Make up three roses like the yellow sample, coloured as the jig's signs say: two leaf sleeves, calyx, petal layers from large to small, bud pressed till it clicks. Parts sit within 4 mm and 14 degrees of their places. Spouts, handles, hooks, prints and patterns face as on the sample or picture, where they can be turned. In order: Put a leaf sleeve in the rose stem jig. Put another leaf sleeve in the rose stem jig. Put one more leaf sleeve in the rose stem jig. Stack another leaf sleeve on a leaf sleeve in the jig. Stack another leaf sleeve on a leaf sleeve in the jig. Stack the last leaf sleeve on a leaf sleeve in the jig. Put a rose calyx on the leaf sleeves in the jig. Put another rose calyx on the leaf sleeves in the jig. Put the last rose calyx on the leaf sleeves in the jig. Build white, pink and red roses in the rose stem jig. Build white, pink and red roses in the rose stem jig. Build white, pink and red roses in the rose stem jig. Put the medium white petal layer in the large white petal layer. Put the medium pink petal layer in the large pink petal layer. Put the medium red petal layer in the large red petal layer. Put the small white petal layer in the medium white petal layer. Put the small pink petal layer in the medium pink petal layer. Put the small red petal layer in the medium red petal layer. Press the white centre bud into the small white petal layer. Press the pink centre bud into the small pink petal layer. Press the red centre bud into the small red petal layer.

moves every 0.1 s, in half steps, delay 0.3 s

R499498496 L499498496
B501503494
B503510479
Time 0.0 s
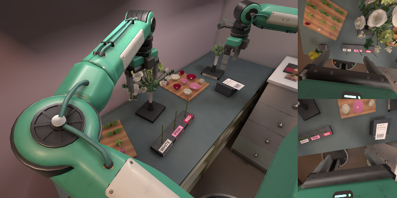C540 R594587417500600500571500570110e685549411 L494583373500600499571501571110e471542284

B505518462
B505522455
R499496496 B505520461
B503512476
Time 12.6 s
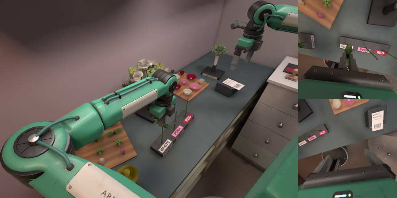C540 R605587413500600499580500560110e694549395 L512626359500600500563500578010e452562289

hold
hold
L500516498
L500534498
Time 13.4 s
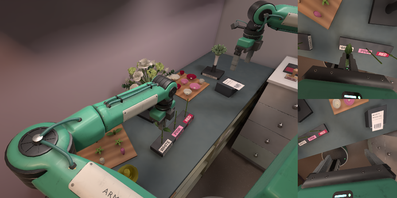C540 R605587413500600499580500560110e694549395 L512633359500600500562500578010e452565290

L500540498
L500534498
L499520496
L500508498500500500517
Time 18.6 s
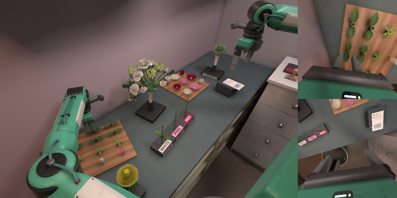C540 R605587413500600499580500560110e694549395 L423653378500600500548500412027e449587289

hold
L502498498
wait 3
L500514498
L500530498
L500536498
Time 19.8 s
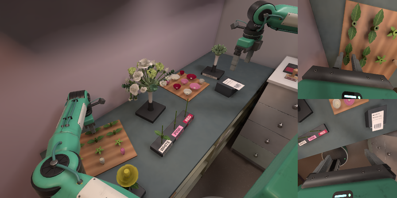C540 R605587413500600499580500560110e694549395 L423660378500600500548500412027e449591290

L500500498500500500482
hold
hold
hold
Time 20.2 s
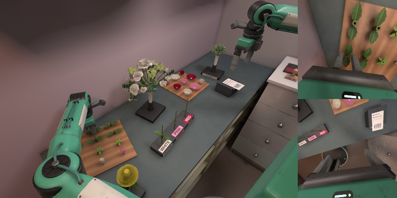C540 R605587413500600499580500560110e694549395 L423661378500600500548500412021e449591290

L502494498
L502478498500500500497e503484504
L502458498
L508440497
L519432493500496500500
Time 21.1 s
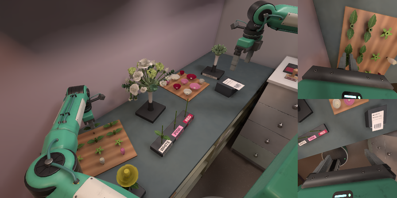C540 R605587413500600499580500560110e694549395 L426648378500600500550500413010e448583286

L565458476498462498500
L567460473500462498500
L569464473500462500500
L569466473500460500500
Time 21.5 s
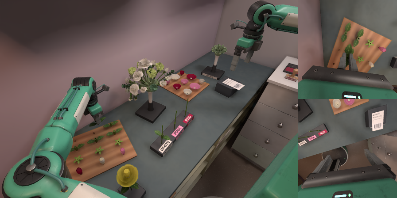C540 R605587413500600499580500560110e694549395 L438637374500600500571500430010e446577280

L571468475500460498500
L571470475500462498500e501476494
L573472474498462498500
L573472476498462498500
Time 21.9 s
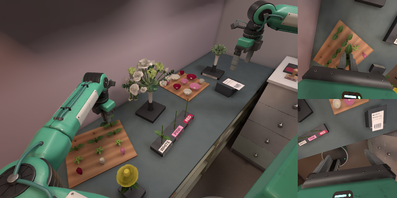C540 R605587413500600499580500560110e694549395 L453630369499600500588501453010e444573276

L573474478500462498500
L574474480500462498500
L574476482500460500500
L577478486500460500500
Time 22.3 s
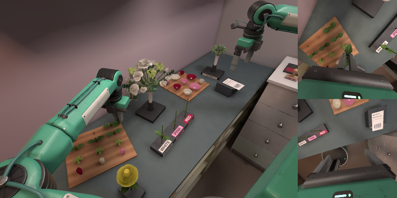C540 R605587413500600499580500560110e694549395 L469624365500600500598500480010e445568275

L577478490500462498500e514476524
L578480494500462498500e517474530
L579482500500462498500e520476535
L580484504500462500500
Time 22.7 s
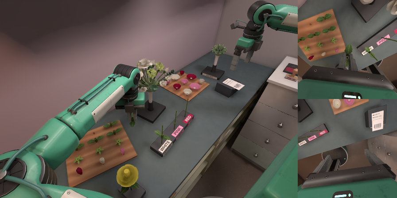C540 R605587413500600499580500560110e694549395 L485619362499600500600501509010e447563278

L577488510500460500500
L575490516500460498500
L573492525500462498500
L572496531500462500500e542482560
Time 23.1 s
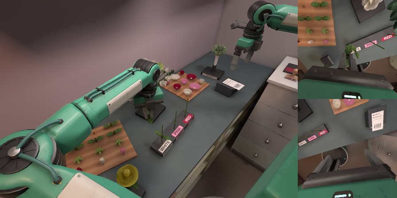C540 R605587413500600499580500560110e694549395 L502616363499600500593501536010e452558287

L569502538500462500500e546484562
L563506543500462498500e546492560
L554514546502468498500
L545522543502476500500
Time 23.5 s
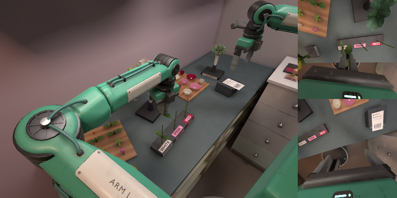C540 R605587413500600499580500560110e694549395 L518615369499600500579501562010e461554299

L529526532500486500500
L515524518
L505514505502500500500
hold
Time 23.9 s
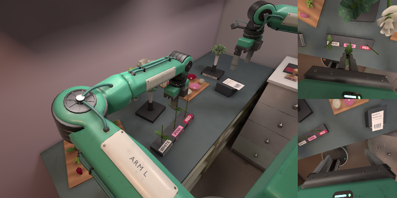C540 R605587413500600499580500560110e694549395 L529619379500600500564500577010e469556310

hold
L500498498
L500500498
L500504498
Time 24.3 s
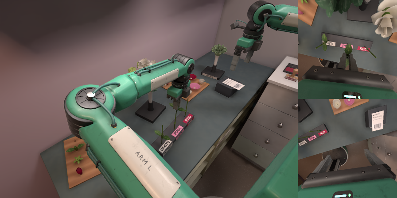C540 R605587413500600499580500560110e694549395 L530622381500600500563500578010e469557311

L498506498500498500500
L498508498
L498508498
L500508498
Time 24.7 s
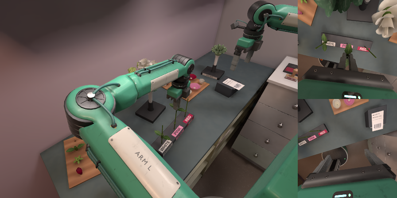C540 R605587413500600499580500560110e694549395 L530623381500600500563500578010e469557311

L499508496
L499508496
L500510498
L500508498
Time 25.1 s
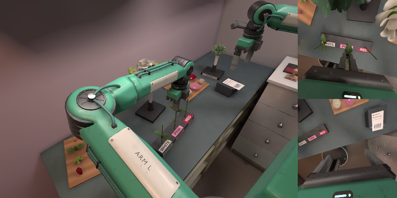C540 R605587413500600499580500560110e694549395 L530625381500600500562500578010e469558312

L500506498
hold
hold
hold
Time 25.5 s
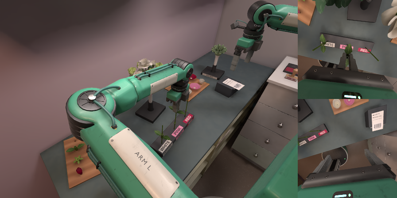C540 R605587413500600499580500560110e694549395 L530627381500600500563500578010e469560312

L500516498
L500534498e501514506
L500544498
L500542498
L500544498
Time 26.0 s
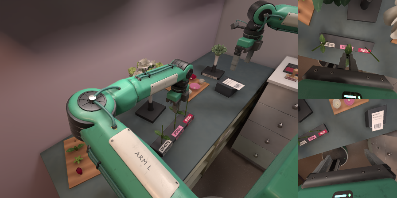C540 R605587413500600499580500560110e694549395 L530629381500600500562500578010e469561312

L500542498
L500540498
L500534498
L500520498
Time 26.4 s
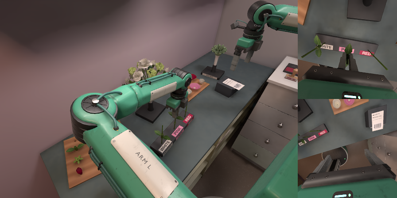C540 R605587413500600499580500560110e694549395 L529639381500600500563500578010e469566314

L500508498500500500517
hold
hold
hold
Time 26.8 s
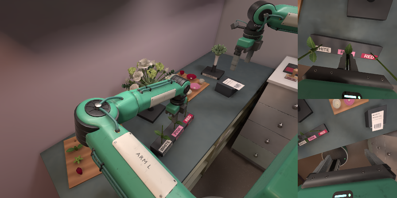C540 R605587413500600499580500560110e694549395 L529645381500600500563500578010e469569315

L500496498
L500474498e502484498
L500446498e501472494
L499422496e500462490
L499414494e500458486
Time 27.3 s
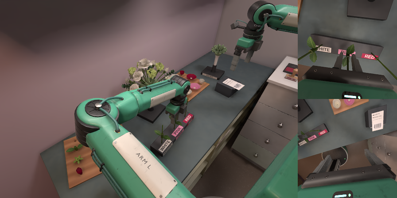C540 R605587413500600499580500560110e694549395 L529645381500600499563501578027e469568314

L492414485500502500500e495458479
L479420473500506500500e483464466
L467442461500518500500e471478458
L458468452500530500500e462494453
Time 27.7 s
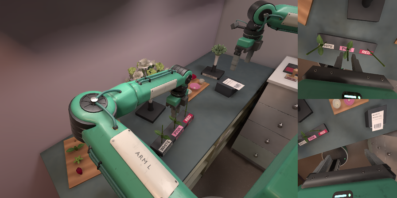C540 R605587413500600499580500560110e694549395 L529629381500600500563500578027e468559311

L450484451500538500500e460504450
L446490456500538500500e459508448
L443496460500538500500e462514449
L440500465500538500500e464516451
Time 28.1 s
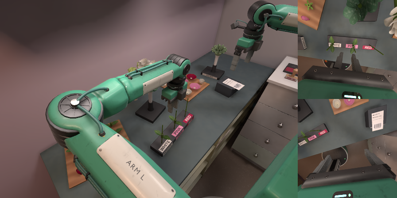C540 R605587413500600499580500560110e694549395 L522618372500600500574500567027e461556300

L437504472500538500500
L434506480500538500500
L433510488500538500500
L432512495500538500500
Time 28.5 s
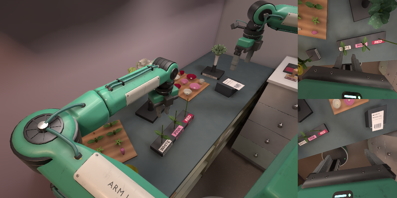C540 R605587413500600499580500560110e694549395 L510618365500600500590500543027e453559289

L433514500500538502500
L434516506500538502500
L437518514500538500500e493518491
L436520518500538500500e495514495
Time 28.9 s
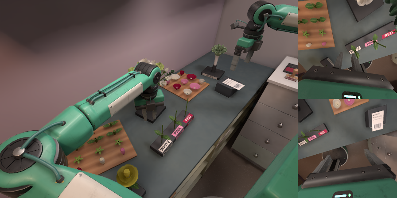C540 R605587413500600499580500560110e694549395 L495620363501600500599499516027e448564282

L439522522500538502500
L441522524500538502500
L444522527502538500500
L446524529502538500500
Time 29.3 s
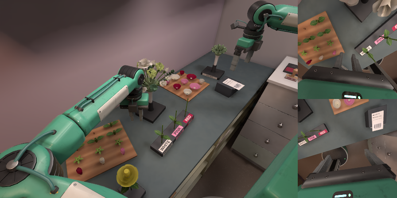C540 R605587413500600499580500560110e694549395 L481625366501600499599499487027e447568280

L446526531500540502500
L448526532500540502500
L448528532502538500500e508518525
L451528534502538500500e510518525
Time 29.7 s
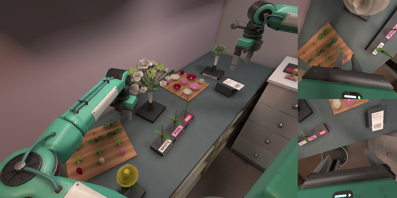C540 R605587413500600500580500560110e694549395 L469630372501600499592499460027e447573283

L450530532502538502500e514518534
L453534534500538502500
L455536534500538502500
L458538531502538500500
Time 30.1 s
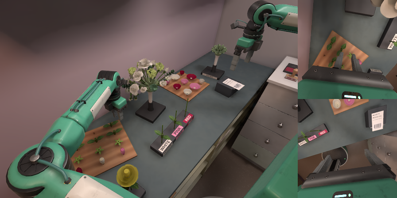C540 R605587413500600500580500560110e694549395 L458637380501600499576499435027e449577288

L462542526502532500500
L467546521502526502500
L478542514502516502500
L491532506
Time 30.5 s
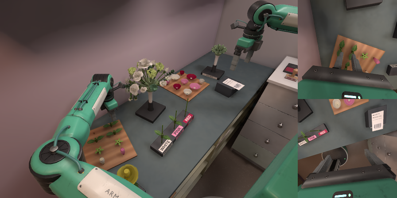C540 R605587413500600499580500560110e694549395 L448645387501600499555499417027e452583295

L496516499
hold
hold
hold
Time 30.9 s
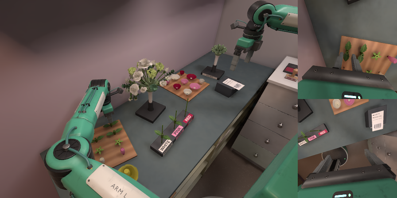C540 R605587413500600499580500560110e694549395 L444653390501600499547499412027e454587298

L502514498
L502530500500498500500e507512507
L502534500
L500526498
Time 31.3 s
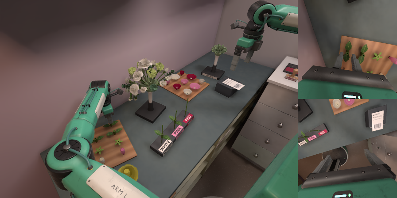C540 R605587413500600499580500560110e694549395 L444655390500600500547500412027e454588298

L502516498
L500504498
hold
L500498498502500500482
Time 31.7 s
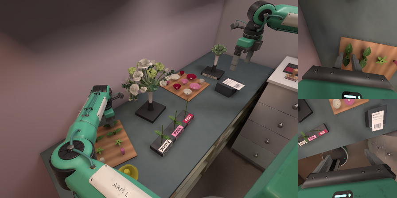C540 R605587413500600499580500560110e694549395 L444661390500600499548499412027e454590299

L502498498
hold
hold
L500496498
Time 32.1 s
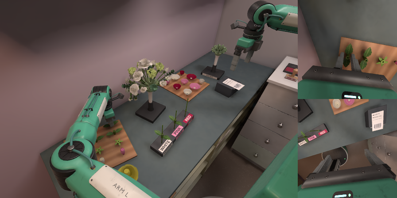C540 R605587413500600499580500560110e694549395 L444661390500600500548500412011e454590298

L500478498500500500497
L501458496
L507440491
Re496498501 L514432484500498500500e492464487
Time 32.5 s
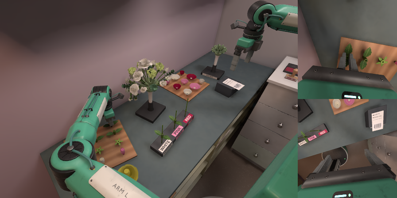C540 R605587413500600499580500560110e694549395 L444659390500600500548500412010e454589298

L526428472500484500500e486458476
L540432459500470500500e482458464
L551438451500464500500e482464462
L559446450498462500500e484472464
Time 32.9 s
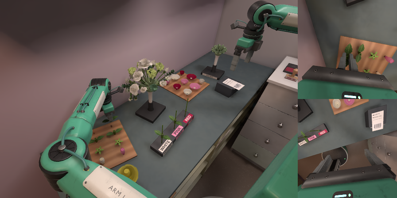C540 R605587413500600499580500560110e694549395 L447646387500600500552500415010e451582294

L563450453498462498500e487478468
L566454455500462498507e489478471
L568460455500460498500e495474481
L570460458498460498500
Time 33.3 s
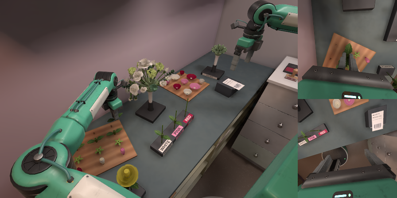C540 R605587413500600500580500560110e694549395 L460634377499600500573501432011e448574285

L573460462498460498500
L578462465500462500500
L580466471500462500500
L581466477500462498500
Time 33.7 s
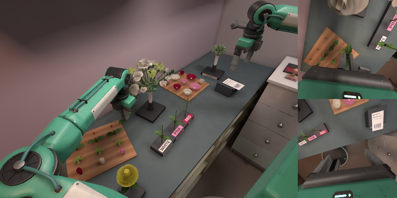C540 R605587413500600499580500560110e694549395 L475625369500600500590500456011e447569281

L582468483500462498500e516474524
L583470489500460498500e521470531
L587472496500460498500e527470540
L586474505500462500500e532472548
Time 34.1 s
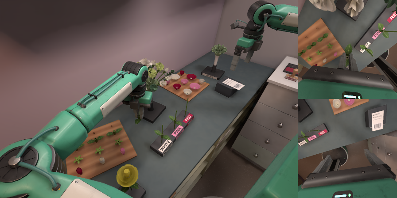C540 R605587413500600499580500560110e694549395 L492618365500600500599500483011e449563283

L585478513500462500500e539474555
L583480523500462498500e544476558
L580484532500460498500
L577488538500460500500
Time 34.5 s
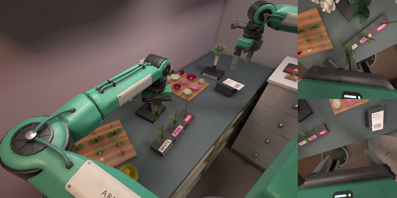C540 R605587413500600499580500560110e694549395 L511613366499600500599501512011e455557292

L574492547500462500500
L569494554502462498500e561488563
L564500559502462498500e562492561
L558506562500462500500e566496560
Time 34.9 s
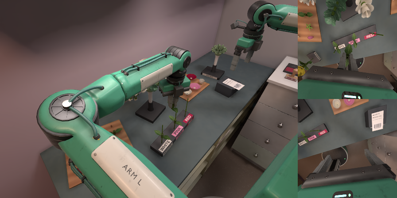C540 R605587413500600499580500560110e694549395 L527611375499600499592501540011e467553306

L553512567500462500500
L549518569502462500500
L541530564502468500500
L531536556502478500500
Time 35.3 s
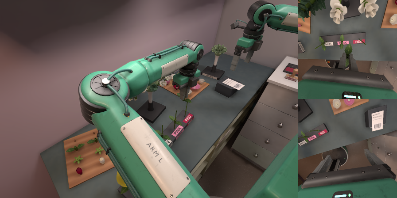C540 R605587413500600500580500560110e694549395 L540612390500600499576501565011e481551319

L518536538502488500500
L507530519
L501516504
hold
